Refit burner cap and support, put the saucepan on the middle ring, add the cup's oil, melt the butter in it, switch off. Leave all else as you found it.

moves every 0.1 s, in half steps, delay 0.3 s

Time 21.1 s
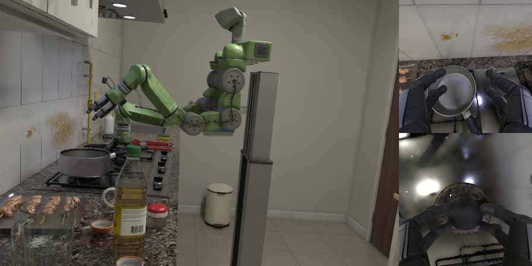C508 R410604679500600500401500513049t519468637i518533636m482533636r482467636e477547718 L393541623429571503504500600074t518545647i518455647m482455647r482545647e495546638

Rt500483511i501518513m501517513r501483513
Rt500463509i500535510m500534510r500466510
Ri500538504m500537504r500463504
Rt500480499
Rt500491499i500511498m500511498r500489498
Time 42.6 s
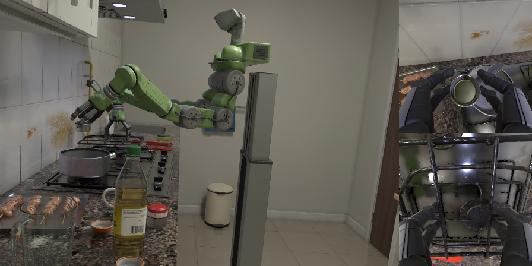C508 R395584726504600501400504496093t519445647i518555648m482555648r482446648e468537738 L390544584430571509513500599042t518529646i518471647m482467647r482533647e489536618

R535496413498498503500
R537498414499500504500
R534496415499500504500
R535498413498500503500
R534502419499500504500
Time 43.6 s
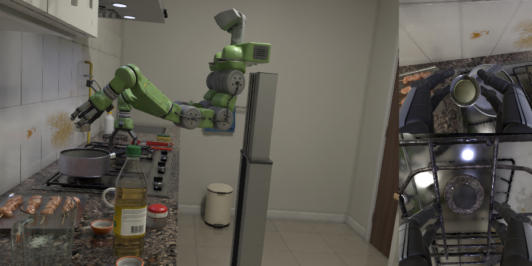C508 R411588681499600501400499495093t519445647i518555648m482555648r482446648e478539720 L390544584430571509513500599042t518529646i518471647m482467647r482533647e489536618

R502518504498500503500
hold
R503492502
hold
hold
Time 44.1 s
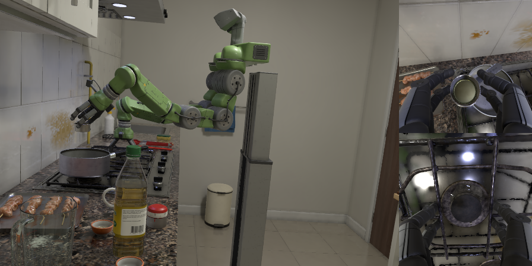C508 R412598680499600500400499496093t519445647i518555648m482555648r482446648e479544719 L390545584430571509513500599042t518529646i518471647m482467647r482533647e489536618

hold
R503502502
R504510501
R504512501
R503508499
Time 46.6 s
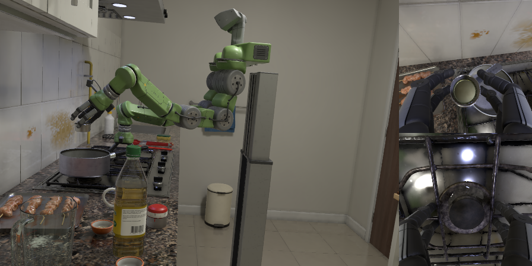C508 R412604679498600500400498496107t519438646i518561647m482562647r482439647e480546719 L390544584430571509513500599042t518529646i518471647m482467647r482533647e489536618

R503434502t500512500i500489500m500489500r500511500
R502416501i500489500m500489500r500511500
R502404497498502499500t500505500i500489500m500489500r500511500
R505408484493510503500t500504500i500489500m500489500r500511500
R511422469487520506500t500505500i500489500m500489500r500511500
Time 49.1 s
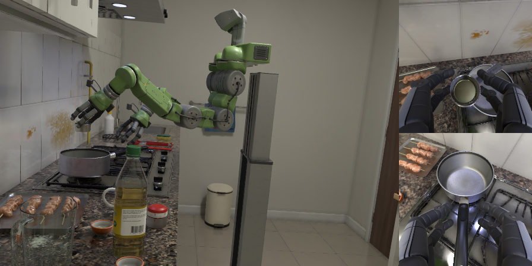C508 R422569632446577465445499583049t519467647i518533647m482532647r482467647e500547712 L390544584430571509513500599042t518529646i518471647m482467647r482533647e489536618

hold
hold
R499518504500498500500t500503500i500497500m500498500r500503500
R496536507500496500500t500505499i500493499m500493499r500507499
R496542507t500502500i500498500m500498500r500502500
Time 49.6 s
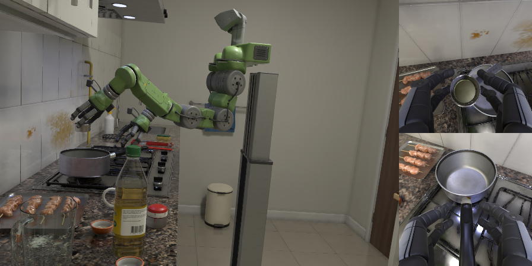C508 R422572631445576465447500585049t519467647i518533647m482532647r482467647e501549712 L390544584430571509513500599042t518529646i518471647m482467647r482533647e489536618

R497538505t500506499i500492499m500492499r500508499
R499538504t500499500i500502500m500502500r500498500
R502536504
R503534502t500497501i500504501
R503528502
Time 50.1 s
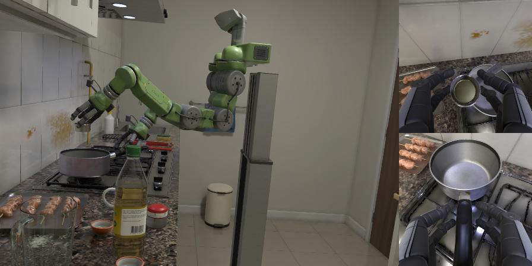C508 R420583632445576464446500584037t519473646i518526646m482526646r482474646e501552714 L390544584430571509513500599042t518529646i518471647m482467647r482533647e489536618

R503516502
hold
hold
Rt500503500i500497500m500498501r500502501
Rt500506500i500495500m500496501r500504501
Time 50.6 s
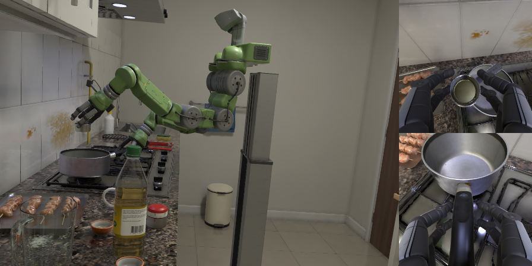C508 R421590632445576464445500584044t519470647i518530647m482530646r482470646e502554715 L390544584430571509513500599042t518529646i518471647m482467647r482533647e489536618

Ri500495500r500505500
Rt500506500i500495500m500495500r500505500
Rt500506500i500495500m500494500r500506500
Rt500506500i500495500m500494500r500505500
Rt500506500i500495500m500494500r500505500
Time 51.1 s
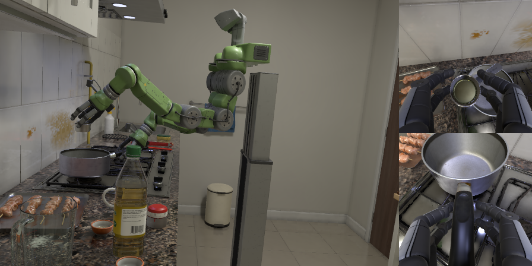C508 R421589632445576464445500584033t519476647i518525647m482526647r482474647e502554715 L390544584430571509513500599042t518529646i518471647m482467647r482533647e489536618

Rt500506500i500495500m500494500r500506500
Rt500501500i500495500m500494500r500505500
Ri500494500m500494500r500505500
Ri500494500m500494500r500506500
Ri500494500m500494500r500505500
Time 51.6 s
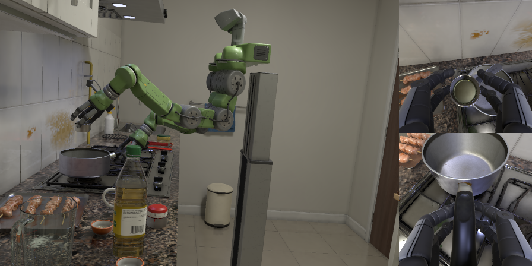C508 R421589632445576464445500584018t519484647i518519647m482518647r482482647e502554715 L390544584430571509513500599042t518529646i518471647m482467647r482533647e489536618

Ri500494500m500494500r500506500
Ri500499500m500494500r500506500
Rm500494499r500506499
Rt500501499i500498499m500498499r500503499
Rt500511496i500483493m500486493r500513494
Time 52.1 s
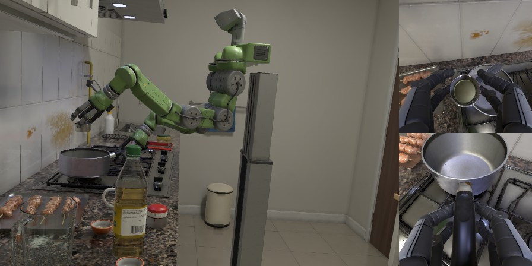C508 R421590632445576464446500584013t519483647i518512648m482509647r482490647e502554715 L390544584430571509513500599042t518529646i518471647m482467647r482533647e489536618

Rt500517493i500474487m500478487r500521488
Ri500477488m500479488
Rt500512495i500482490r500520489
Rt500512495i500481490m500477488r500522488
R502492504498498503500
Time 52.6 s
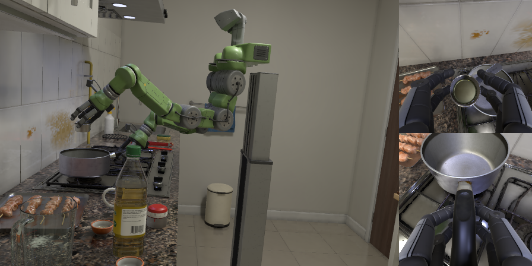C508 R421590632446576465445500584000t518490645i518503644m482505645r482494646e502555715 L390544584430571509513500599042t518529646i518471647m482467647r482533647e489536618

R502494504i500481489m500477487r500523487
Rt500513494i500480488m500476486r500524487
Ri500479488m500475486r500525486
hold
R503492502t500514493i500478487m500475485
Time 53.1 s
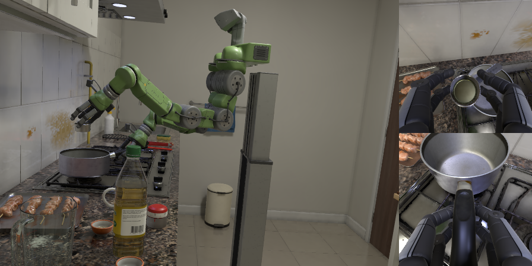C508 R421590632446577465445500583000t518491644i518503644m482504646r482494646e502554714 L390544584430571509513500599042t518529646i518471647m482467647r482533647e489536618

Rm500474484r500527485
R503492502i500477486m500473483r500527484
Rt500515493
Rt500516492i500476485m500472482r500528483
R502494504m500471481r500529482
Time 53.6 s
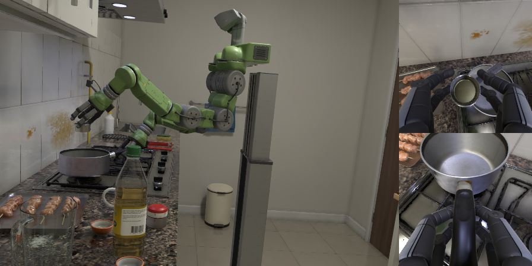C508 R421590632447577465445500583000t518491644i518503644m482504646r482494646e502554714 L390544584430571509513500599042t518529646i518471647m482467647r482533647e489536618

R502482504i500475484
R502462504
R503452514497498505500t501518490i500473482m500469479r500531480
R504456534497492505500t501520489i500471480m500467477r500534477
R507468559498486503500t500522487i500468477m500463473r500537474
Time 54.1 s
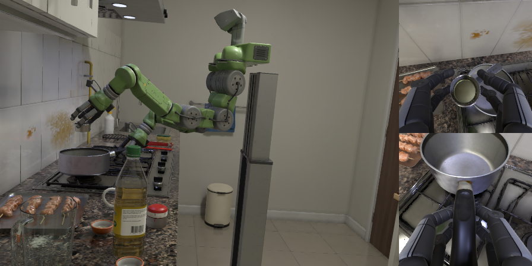C508 R420586632447577465445500583000t518492644i518502644m482504646r482494646e501553714 L390545584430571509513500599042t518529646i518471647m482467647r482533647e489536618

R507480581496482502500t500525484i500464472m500460468r500540469
R507492593498480503500t500526483i500463470m500459466r500541467
R505496594498478503500
R505496591498478503500
R503496590498478503500
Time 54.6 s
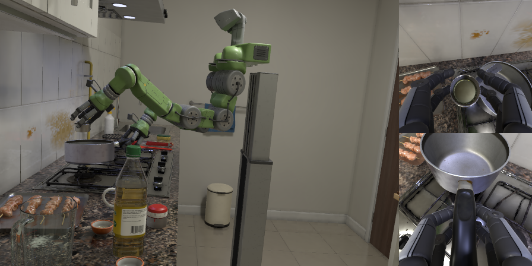C508 R421580646451577459436500577000t518492644i518502644m482504646r482495646e504554723 L390544584430571509513500599042t518529646i518471647m482467647r482533647e489536618

R500496591495478504500
R500496591495476504500
R499496593498476503500
R497496593496476502500
R497496593496476502500
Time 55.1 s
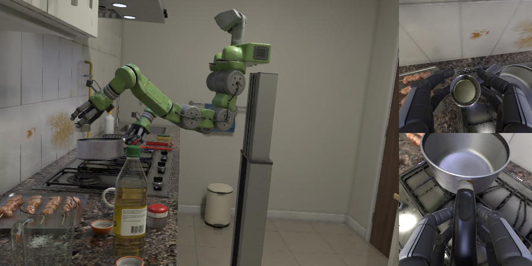C508 R422580672462577448420500560000t518492644i518502644m482504646r482495646e511558739 L390545584430571509513500599042t518529646i518471647m482467647r482533647e489536618

R497496593496476502500
R495498592496474502500
R493496591496474502500
R493496591497474501500
R493496591497474501500
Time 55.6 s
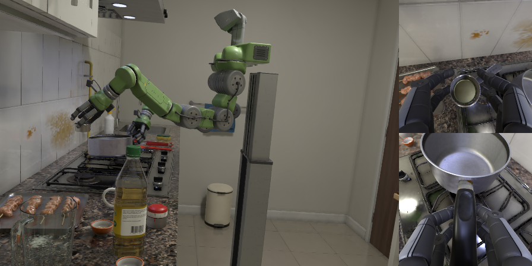C508 R421580694473577442409500542000t518492644i518502644m482504646r482495646e510557744 L390544584430571509513500599042t518529646i518471647m482467647r482533647e489536618

R493500581494476501500
R495504563494482501500
R500512540496488502500
R501522520
R503520507
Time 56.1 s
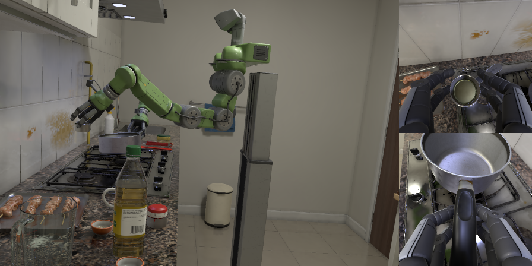C508 R419581717487577437402500520000t518492644i518502644m482504646r482495646e502553750 L390544584430571509513500599042t518529646i518471647m482467647r482533647e489536618

R503508502494500501500
Re491518503
Re491516503
R503494502494500501500
R503496502493500500500
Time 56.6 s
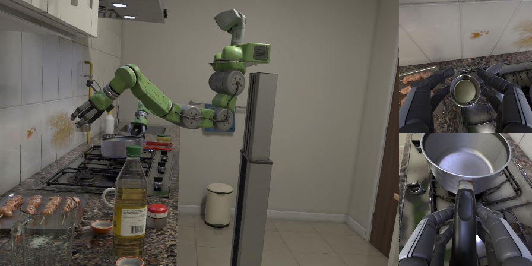C508 R418585721490577436401500516000t518492644i518502644m482504646r482495646e500553752 L390544584430571509513500599042t518529646i518471647m482467647r482533647e490536618

hold
hold
hold
hold
R503498502
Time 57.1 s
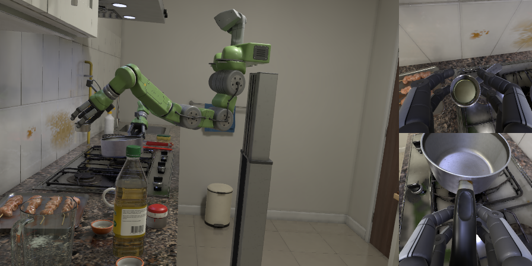C508 R418585721490576436401501516000t518492644i518502644m482504646r482495646e500555752 L390544584430571509513500599042t518529646i518471647m482467647r482533647e489536618

R503498502493500503500
Re496508502
hold
hold
hold
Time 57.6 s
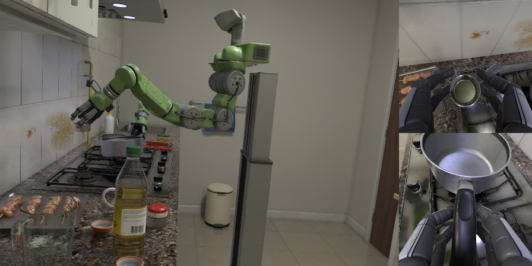C508 R418586720489575435401500516000t518492644i518502644m482504646r482495646e500555752 L390544584430571509513500599042t518529646i518471647m482467647r482533647e489536618

hold
R501504498
R502512497
R504512498
R503508499
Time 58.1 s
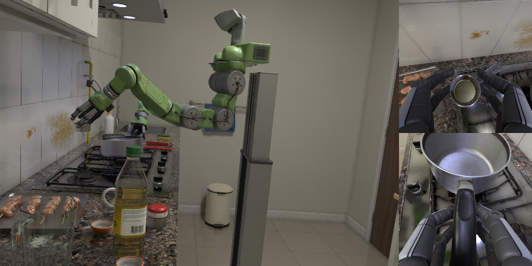C508 R418586720489575435401500516000t518492644i518502644m482504646r482495646e500555752 L390544584430571509513500599042t518529646i518471647m482467647r482533647e489536618

R503508499
R504510501500500500500t500525484i500464471m500460467r500541468
R503506502t500516491i500475483m500472480r500529480
Rt500497500i500502498m500499496r500502496
Rt501483503i500523503m500520501r500481501
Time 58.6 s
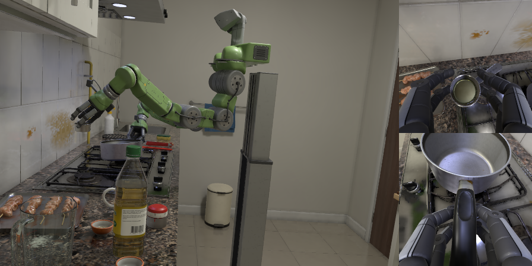C508 R418590719490576436401500516000t518492644i518502644m482504646r482495646e501557751 L390544584430571509513500599042t518529646i518471647m482467647r482533647e489536618

Rt501481503i500525503m500522502r500479502
Rt500483502i500525502m500519502
Rt500494500i500511500
Ri500503500r500496500
Rt500502500i500499500
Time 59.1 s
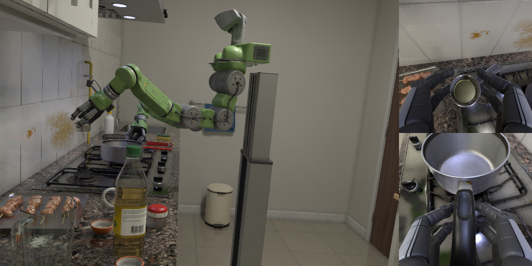C508 R418590719489576436401500516030t519475647i518522647m482521647r482479647e500557751 L390544584430571509513500599042t518529646i518471647m482467647r482533647e489536618

Rt500501500i500498500
hold
hold
hold
R502474501t500497500i500503500m500503500r500497500 L511500524500506500500
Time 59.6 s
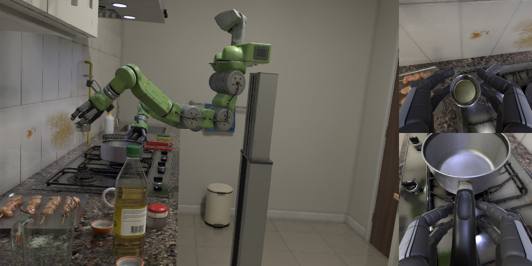C508 R418590719490576435401500516038t519473647i518527646m482527646r482473647e500557751 L390544584430571509513500599042t518529646i518471647m482467647r482533647e489536618

R502448501t500494500i500506500m500506500r500494500 L518504545500514500500
R502436504 L525506564500522500500
R503434507500502500500t500504500i500497500m500497500r500504500e488476504 L530508579500526500500
R499436523500510500500t500505500e491482506 L531510585500528500500
R494444542497518501500t500505500 L529512583500528500500
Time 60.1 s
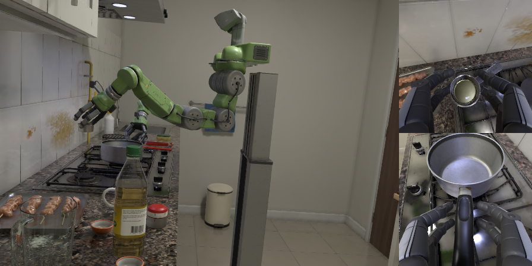C508 R418583719489576435401500516046t519469647i518531646m482530647r482469647e500555751 L392545590431571514519500598042t518529646i518471647m482467647r482533647e491537620

R491462558497526501500t500505500i500495500m500495500r500505500 L531512585500528500500e519518526
R489476572499532502500t500503499i500496499m500496499r500505499 L531512585500528500500e517518525
R489482576498536503500t500512496i500482495m500482495r500519494e506502509 L531512585501530498500e514514523
R488482578496538502500t500502500i500498500m500498500r500503499 L531512585501530498500
R489484576497536501500t500508498i500489497m500489497r500511496 L530510582501530498500
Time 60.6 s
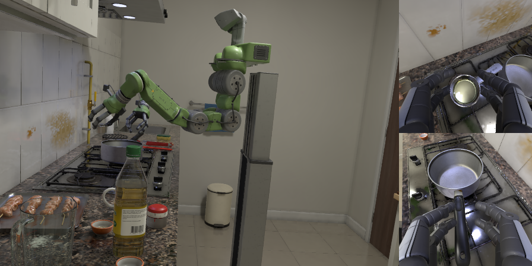C508 R416569732477575438406500535033t519476646i518525646m482524646r482476647e500551755 L401549615437571532546501589042t518529646i518471647m482467647r482533647e499543629

R488482573499536502500t500495502i500507503m500507503r500491503 L530512582503530499500
R486484572499536502500i500506502m500506502 L529512583502528501500
R486484572498536503500 L531512585500528500500
R488482573498536503500 L529512583500530500500
R489484572499536502500r500499500 L527514582501528498500
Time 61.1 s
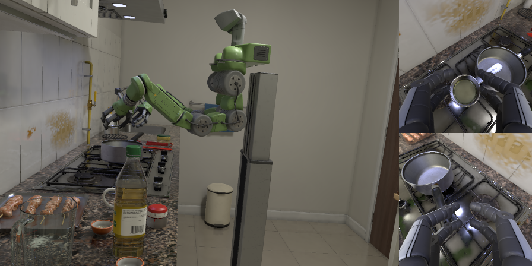C508 R411565753456573448424500565025t519479646i518520646m482520646r482481646e504551758 L409553638448571547568500574042t518529646i518471647m482467647r482533647e504546636

R488484566499534502500 L521518574501522498500
R490484560501530503500 L515524562501518498500
R493488543501522503500 L503530550502512501500
R497492527500514500500 L495532537502508501500
L491536528
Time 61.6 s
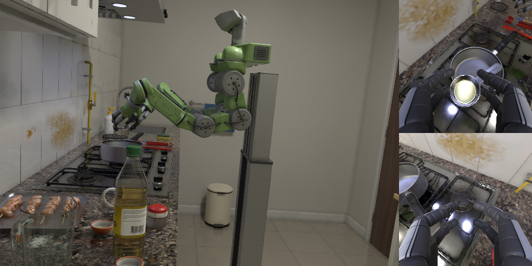C508 R407561772440571463448500585030t519477646i518523647m482523647r482477647e504551761 L415558659460571558582500557042t518529646i518471647m482467647r482533647e507548642

R502498501 L490532522
L495520511
hold
hold
hold
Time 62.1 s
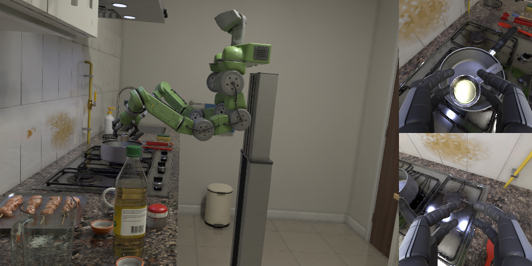C508 R406560776438571467453500588030t519477646i518523647m482523647r482477647e504551762 L413567667462571559584500554042t518529646i518471647m482467647r482533647e507552644

hold
R501498498 L501500498
hold
R501498498 L501498498
hold
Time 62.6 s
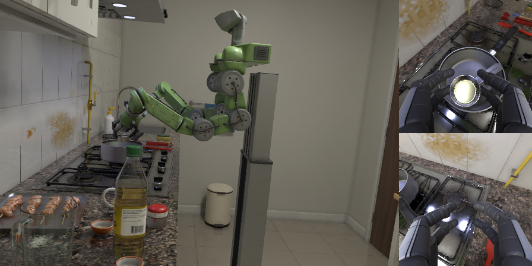C508 R406560776438571467453500588030t519477646i518523647m482523647r482477647e504551762 L413567667462571559584500554042t518529646i518471647m482467647r482533647e507552644

hold
hold
hold
hold
hold
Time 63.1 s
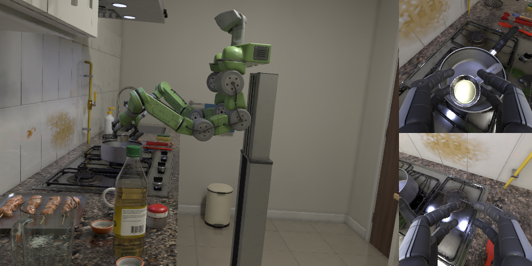C508 R406560776438571467453500588030t519477646i518523647m482523647r482477647e504550762 L413567667462571559584500554042t518529646i518471647m482467647r482533647e507552644

L500500500493504496500
L496500499486510493500
L492500502479516491500
Re499498502 L490500505476520489500e447474504
L490500505474522488500
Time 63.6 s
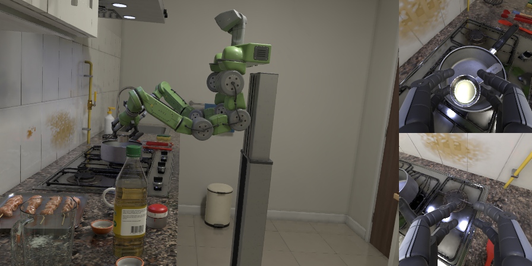C508 R406560776438571467453500588030t519477646i518523647m482523647r482477647e504550762 L413567667465574558585500552042t518529646i518471647m482467647r482533647e506551644

L490500505474522488500
L492502505473520490500
L494502506474520493500
L496504507477520495500
L496506507479518496500
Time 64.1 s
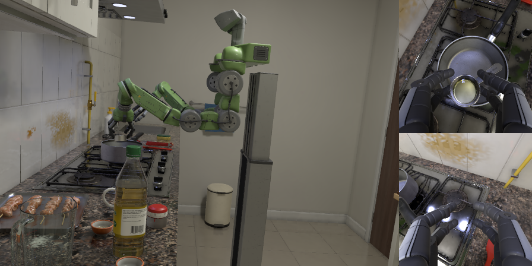C508 R406560776438571467453500588030t519477646i518523647m482523647r482477647e504550762 L410568668483588544594501534042t518529646i518471647m482467647r482533647e493543646

L496508507479518499500
L496508509479520499500
L496508509479520499500
L497508508479518499500e484484521
Re497506501 L497508508479518499500e489478521
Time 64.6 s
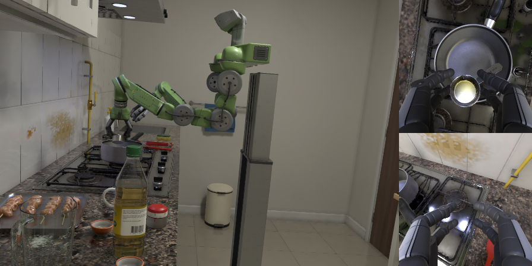C508 R406560776438571467453500588030t519477646i518523647m482523647r482477647e504550762 L408571670495597525599502514042t518529646i518471647m482467647r482533647e484537651

L497508508478518500500
L499508509478518500500
L499504509478518500500e487490523
L499502509478516500500e493492522
L502500508480514501500e497494522
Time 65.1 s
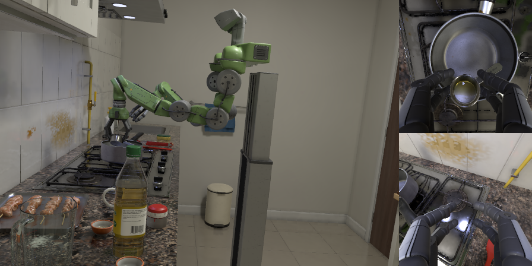C508 R406560776438571467453500588030t519477646i518523647m482523647r482477647e504551762 L407573671499600508600502498042t518529646i518471647m482467647r482533647e481534656

R504500498 L505498508481514504500
L505494508482514505500
L506496506482512505500
L506496506482512505500
L505496508481512504500
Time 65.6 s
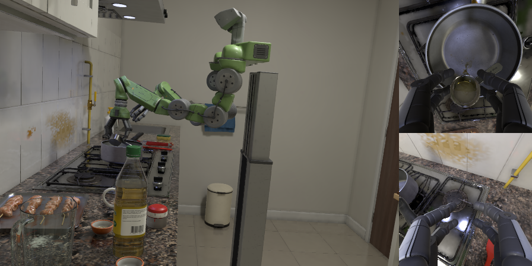C508 R406560776438571467453500588030t519477646i518523647m482523647r482477647e504550762 L406574674496599487598501482042t518529646i518471647m482467647r482533647e481533663

L505496508481514504500
L505496508482514505500
L506496506482512505500
L506496506481512507500
L506496506481512507500
